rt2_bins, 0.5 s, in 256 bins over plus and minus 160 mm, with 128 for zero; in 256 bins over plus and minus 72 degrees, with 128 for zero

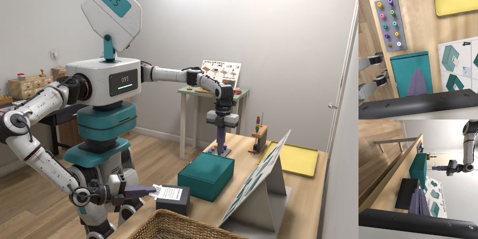R 447 -246 83, 55 81 -19, 22 8 97, 0. L 580 99 146, 0 0 -100, 100 -1 0, 0. Base. Camera 977 -1058 691, -44 84 -32, 88 47 2

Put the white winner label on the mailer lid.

0 124 126 158 129 124 128 255 128 128 128 128 128 128 255 128 128 128
